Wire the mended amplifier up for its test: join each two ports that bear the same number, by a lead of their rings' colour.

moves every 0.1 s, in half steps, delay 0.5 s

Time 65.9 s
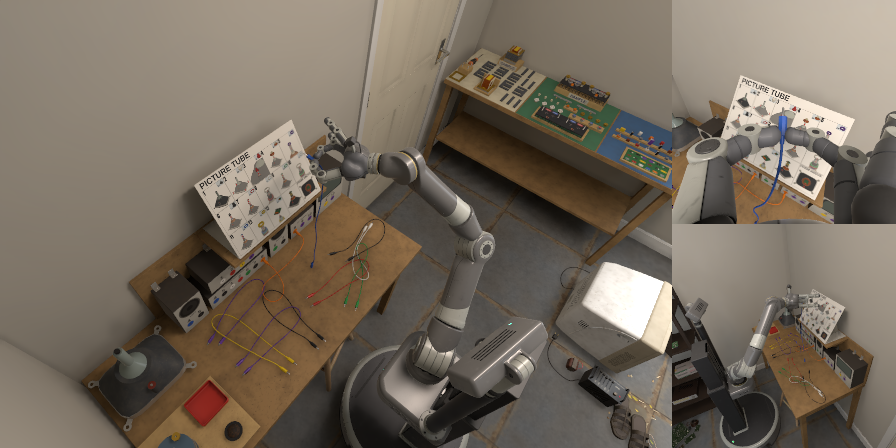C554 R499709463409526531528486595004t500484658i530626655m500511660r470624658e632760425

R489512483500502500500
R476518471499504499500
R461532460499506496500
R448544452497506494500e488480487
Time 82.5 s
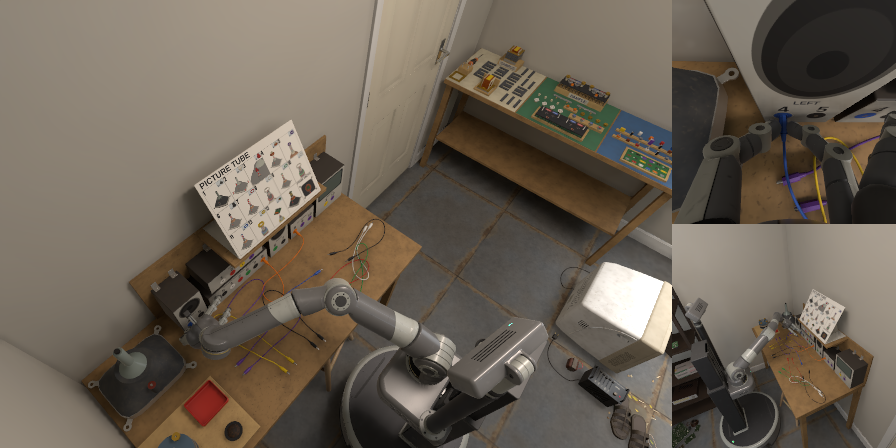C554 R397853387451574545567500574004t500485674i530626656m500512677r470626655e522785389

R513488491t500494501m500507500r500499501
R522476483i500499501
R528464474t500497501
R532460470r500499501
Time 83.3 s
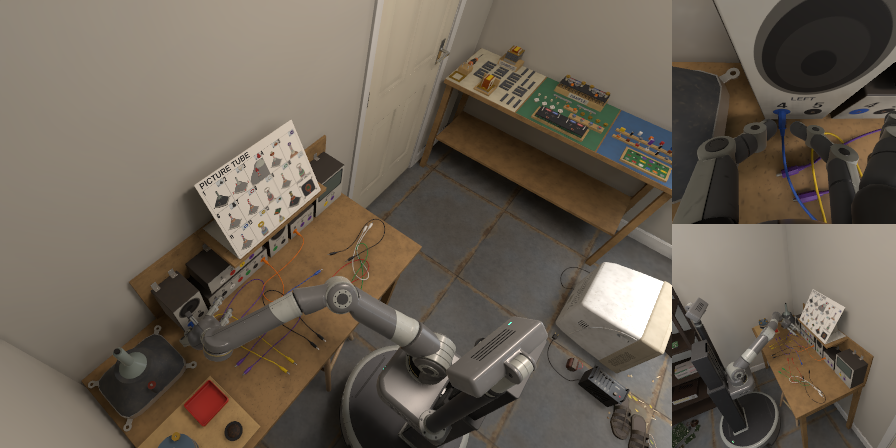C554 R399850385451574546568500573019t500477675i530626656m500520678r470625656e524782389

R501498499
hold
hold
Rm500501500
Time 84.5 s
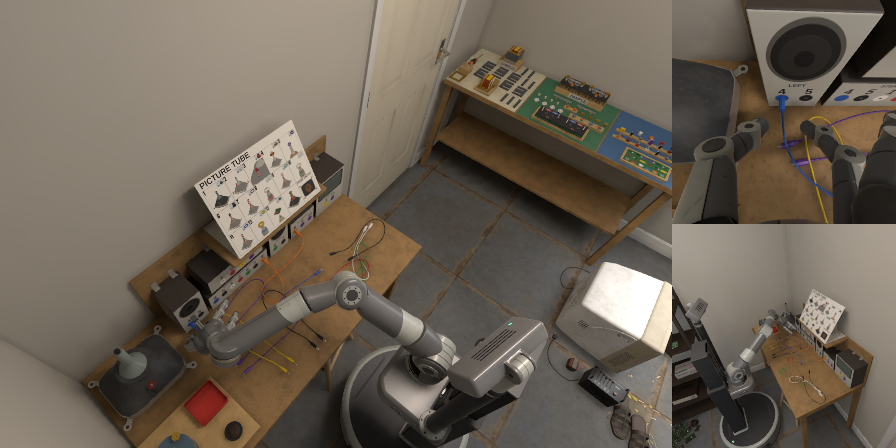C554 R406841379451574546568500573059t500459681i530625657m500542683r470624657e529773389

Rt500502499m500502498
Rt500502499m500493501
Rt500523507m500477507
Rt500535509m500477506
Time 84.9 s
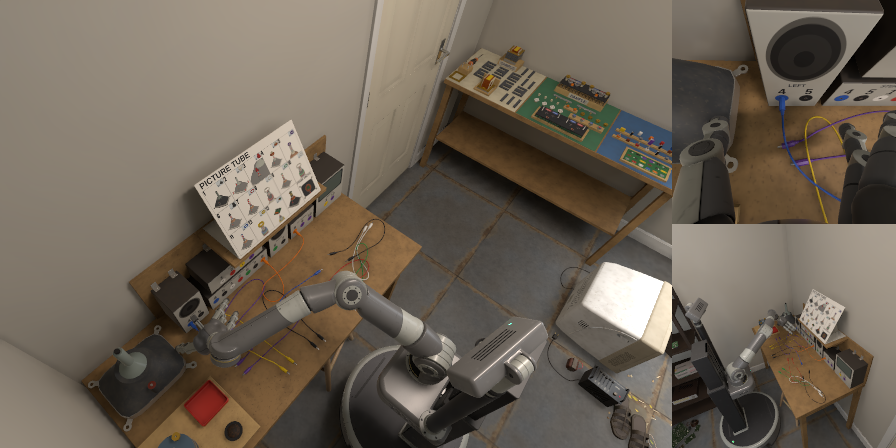C554 R406841379451574546568500573152t500410677i530625657m500589679r470624657e529773389

Rt500534508m500476505
Rt500524504m500476503
Rt500515500m500476501
Rt500510499m500477500
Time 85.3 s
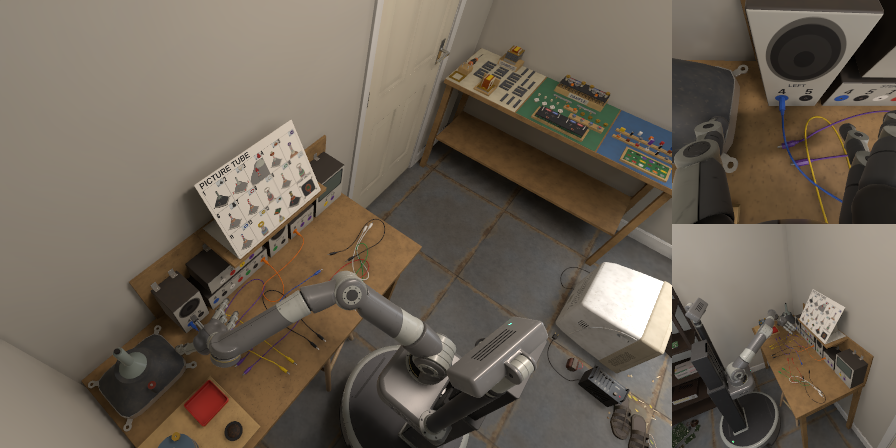C554 R406841379451574546568500573152t500411676i530625657m500586679r470624657e529773389

Rt500510498m500483498
Rt500513497m500487498
Rt500514496m500491497
Rt500515495m500492497
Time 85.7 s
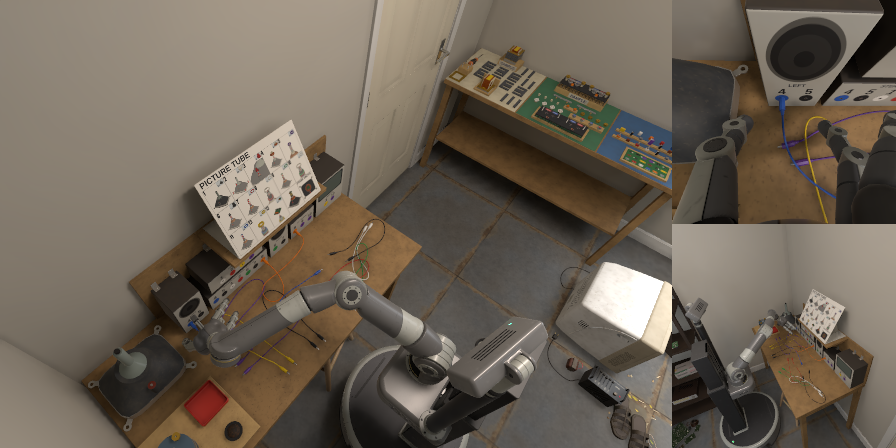C554 R406841379451574546568500573087t500445685i530625657m500556686r470624657e529773389

Rt500514494m500493497
R503498500t500497493m500509493
R513492499500502500500t500492487m500507479
R525484501500508500500t500493482
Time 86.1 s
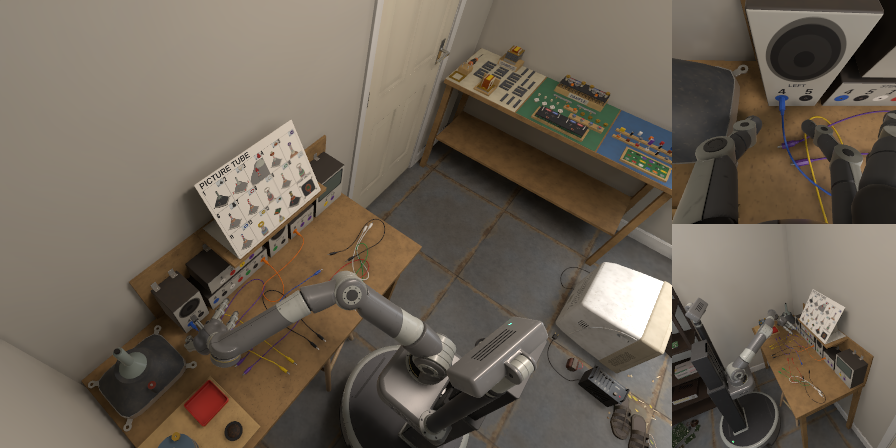C554 R406841379451574546568500573052t500458683i530625657m500534684r470624657e529773389

R549484518500522497500t500497484m500500487
R571490538502534496500t500503489m500493496e521474502
R583494555502542496500t500503495m500490499
R588500563499546496500t500503498m500494499
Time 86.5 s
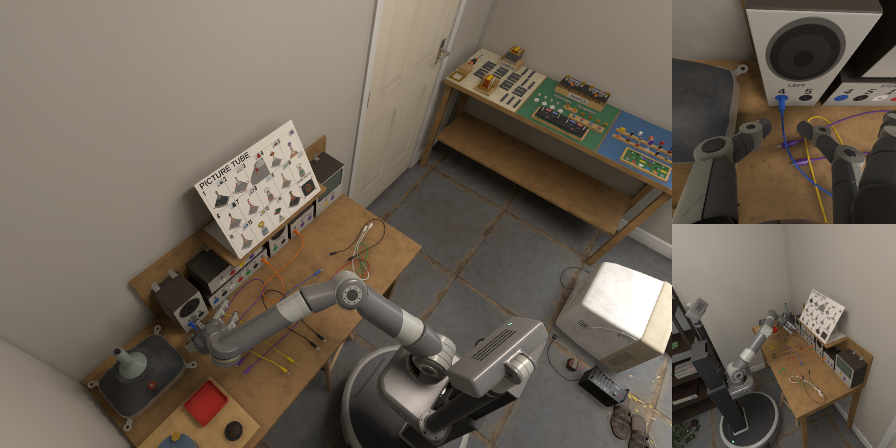C554 R407841379451574546568500573034t500470677i530625657m500528680r470624657e529773389

R591504566500548494500t500504501m500495499
R590506569500548494500t500506502m500497500
R589506568500548494500t500504500m500497499r500500501e518488514
R589508570500550494500t500510496i500497503m500486493r500497503e516494518
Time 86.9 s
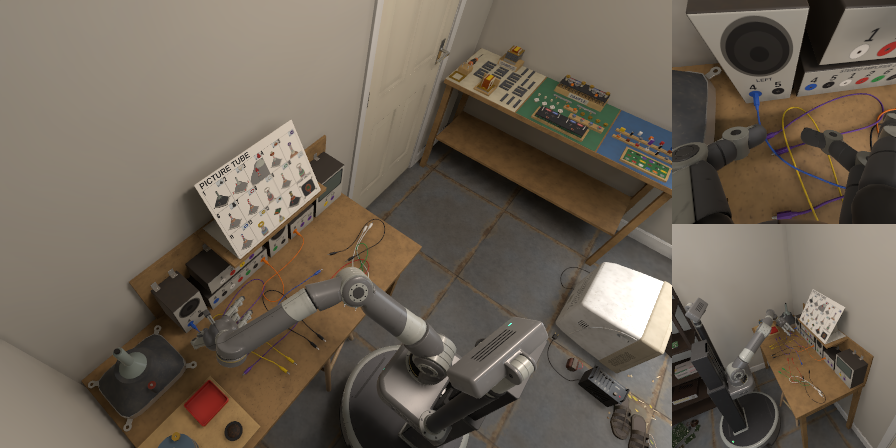C554 R419838385461574555581499559038t500468658i530625657m500529661r470624657e533768389

R589508570500550494500t500501500i500499500m500499500r500500501e518492516
R589508570500548494500t500506498i500498502m500490496r500496503e517500530
R590506572499548496500t500499502i500502498m500506504r500501499e519520559
R590508572497550494500e519534574
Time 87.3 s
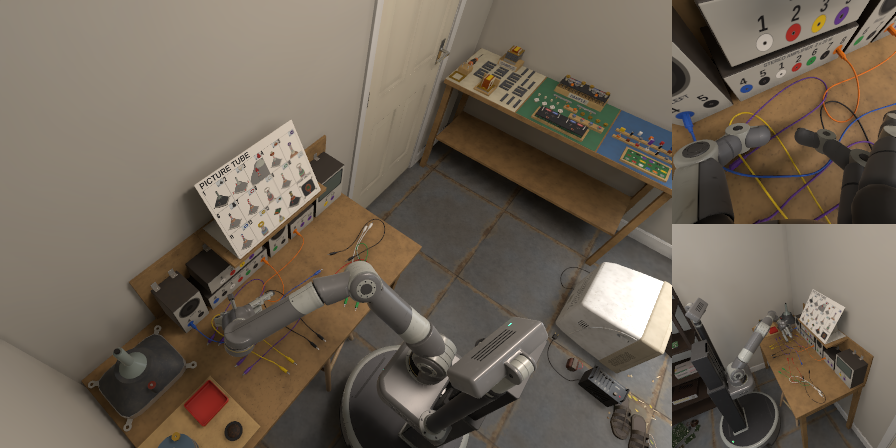C554 R439839400484575564596497528028t500472658i530625657m500523660r470625657e538762390

R590510572497550494500r500503498e524536573
R589510570499548496500i500503497e527534568
R590510572499548496500e533532565
R589512570499548496500e536530560
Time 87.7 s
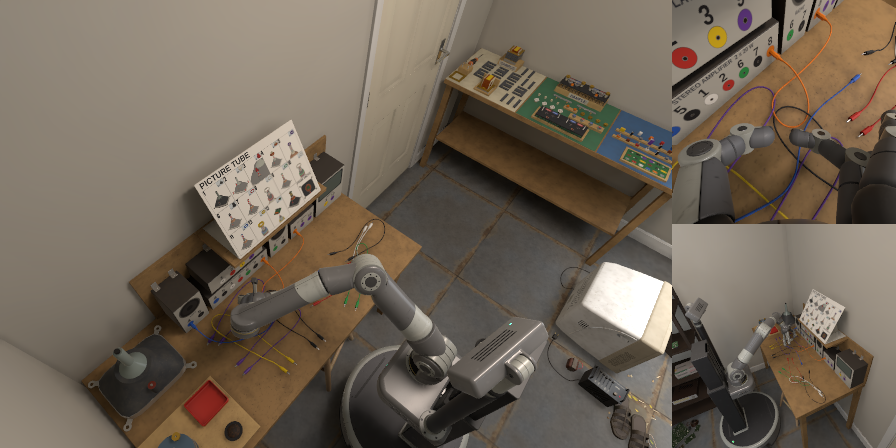C554 R459841415510575565600494492014t500477656i530623658m500515657r470622659e543760396

R583516567499544496500e536530554
R574520560499538496500e535530550
R552522542497526497500e525528539
R530520524499512499500e516522526
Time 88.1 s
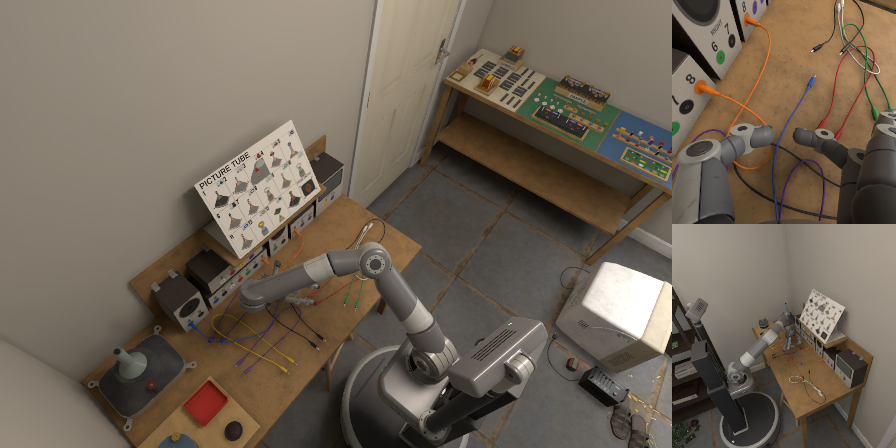C554 R479842431534576555590491457022t500476658i530622659m500521660r470625657e549767412

R511512509501504499500e505512512
hold
R500500500
hold
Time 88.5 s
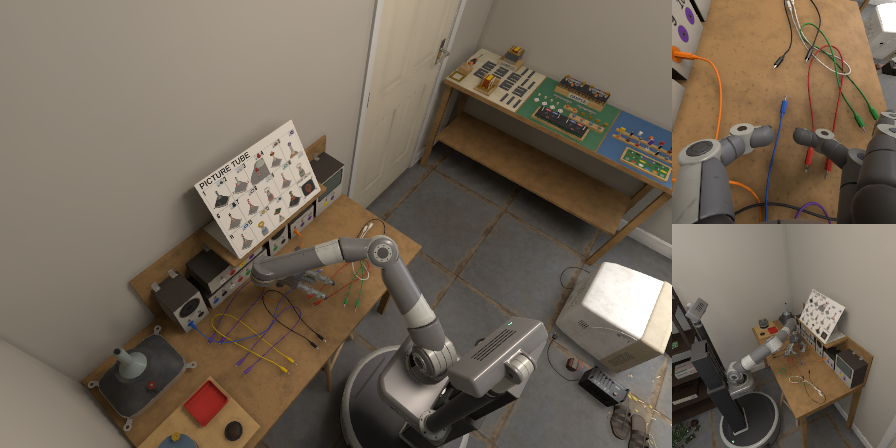C554 R497846444550576541573489432022t500476658i530622659m500521660r470625657e558774425

hold
hold
R504504502
R508510506500498500500
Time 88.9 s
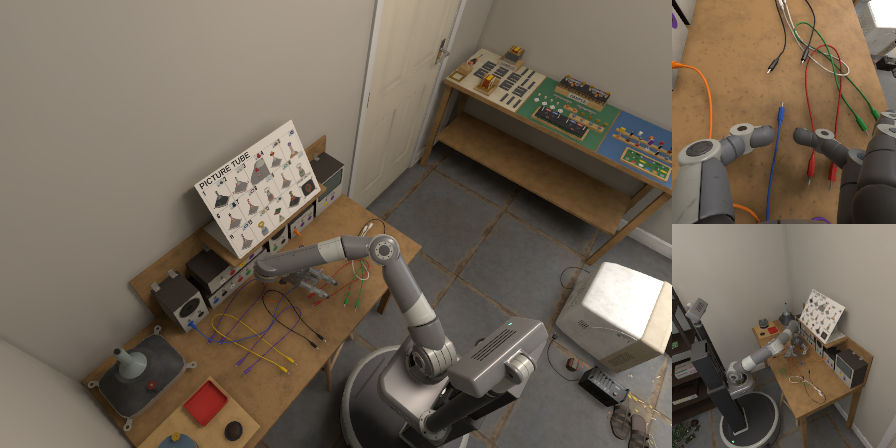C554 R499848446552576540570488430022t500476658i530622659m500521660r470625657e560777429

R514520512500496500500e517520522
R521530516500494500500e524532532
R525538518500492500500e528538537
R526542520500492500500e528538534
R519544515e520538528
R511542509500498500500e509538522
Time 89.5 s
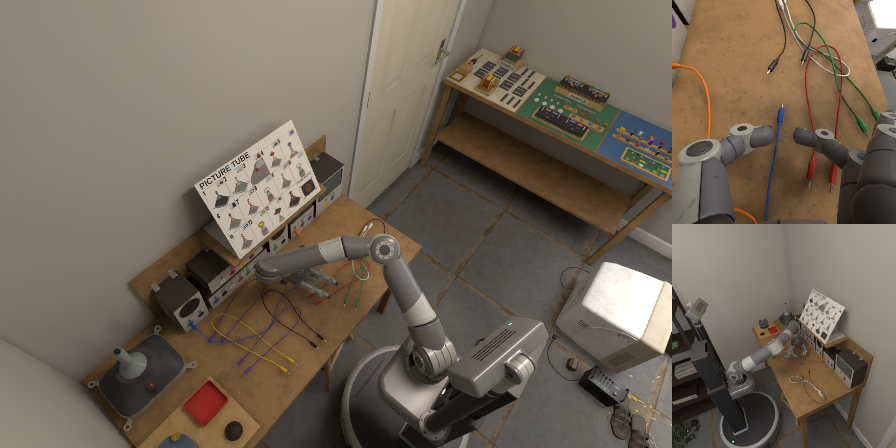C554 R500849447552576540571488430022t500476658i530622659m500521660r470625657e561777430

R503530503e502530514
R501518501
R500508500
hold
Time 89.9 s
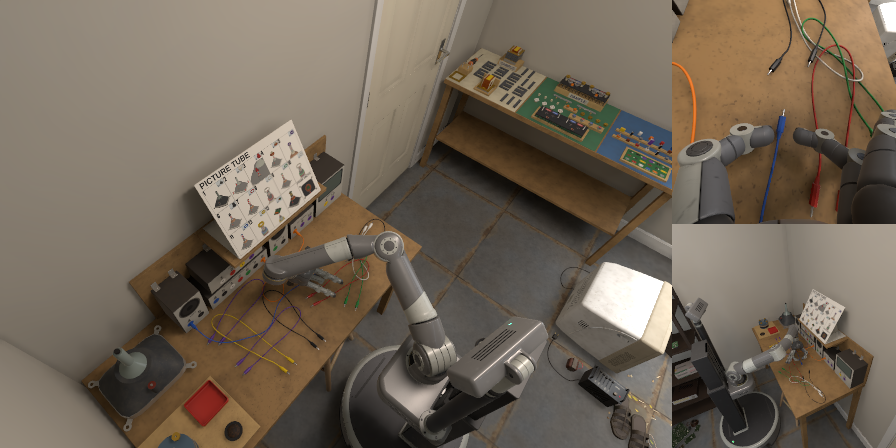C554 R505857451549576543575489434022t500476658i530622659m500521660r470625657e566785437

Rr500501499
Rt500499502r500502498
Rt500503502i500502498m500496500r500499500
Rt500504502m500495500r500499501
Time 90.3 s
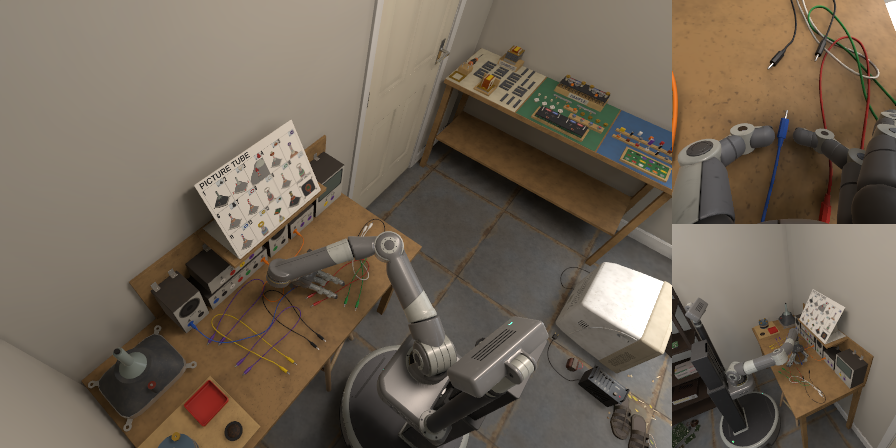C554 R506864452549576544575489435021t500476657i530622659m500521660r470625657e568791440

Rt500504501m500495500
Rt500504501m500495500
Rm500495500
Rt500503501m500495500
Rt500503501m500495500
Rt500504501m500495500
